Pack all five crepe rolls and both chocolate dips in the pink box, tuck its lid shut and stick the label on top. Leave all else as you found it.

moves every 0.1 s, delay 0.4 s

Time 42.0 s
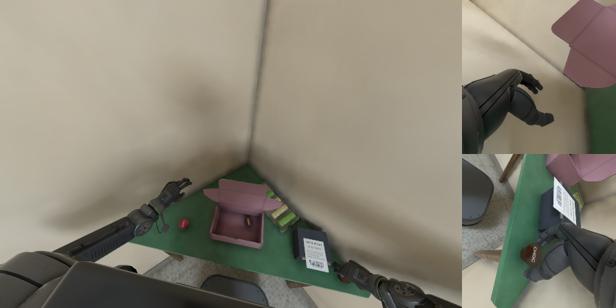C546 R612684266528596507427517567055t512505604i520573605m505573605r492534555l482533550e629573218 L454646338536564568452575455050t513492604i520430605m506429605r492466555l482467550e390597247

hold
hold
hold
R499500500
hold
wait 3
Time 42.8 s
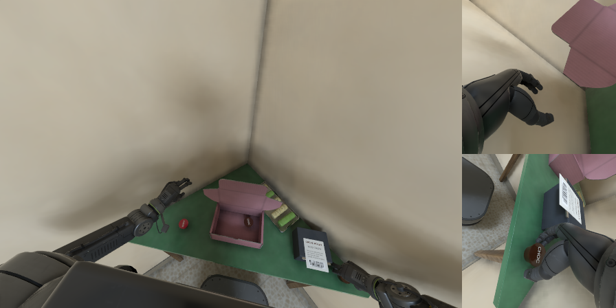C546 R612686266528596507427517567055t512505604i520573605m505573605r492534555l482533550e629574218 L454646338536564568452575455050t513492604i520430605m506429605r492466555l482467550e390597247

Rt500506500i500495500m500495500
hold
R500501500i500495500m500495500
Rt500505500i500495500m500495500
R500502499i500495500m500495500
Rt500504500i500495500m500495500
R499500499t500504500i500495500m500495500
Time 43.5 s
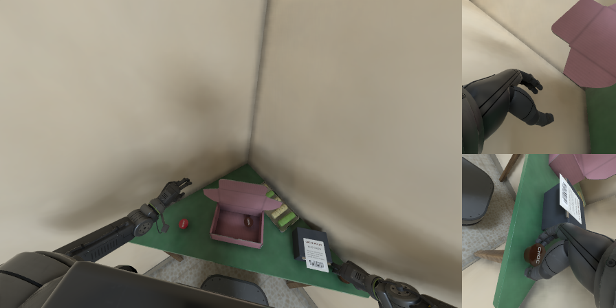C546 R612686266528596507427517567047t512510604i520569605m505569605r492534555l482533550e629574218 L454646338536564568452575455050t513492604i520430605m506429605r492466555l482467550e390597247

R499498499t500499500i500495500m500499500
R499494500t501504500i500499500m500498500
R500488499t501507499i499499499m500498499r500500497l501500498
R500481500t501507499
R500474499i500498500m500497499
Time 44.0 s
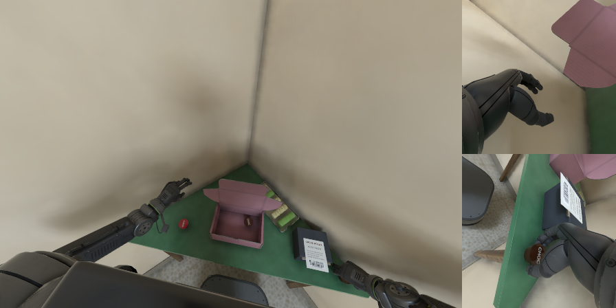C546 R612687266528596507427517567038t512513605i520563605m505563606r492534555l482533550e629574218 L454646338536564568452575455050t513492604i520430605m506429605r492466555l482467550e390597247

R497467498501501500500i500497500m500496499r500500498l500500498
R493461495502502500500t500504500
R480455495505502499500
R465454498507502498500t500505499i500497499r499501499l500501499
R450460506507501497500t500507499r499501499
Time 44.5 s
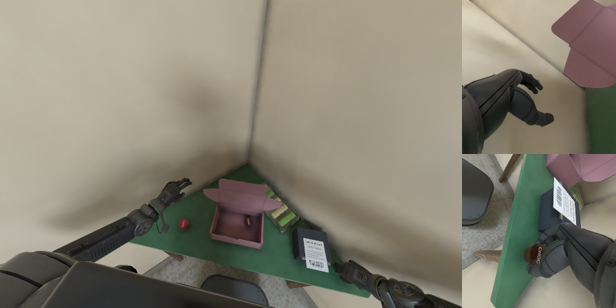C546 R611681266529596507427517567037t513514604i520563605m505564605r492534553l482533548e631567218 L454646338536564568452575455050t513492604i520430605m506429605r492466555l482467550e390597247

R440469514505500497500r500501498l500501499
R435479521502498496500
R434486524500496496500i499497500
R433491526499495497500
R433494528499494497500
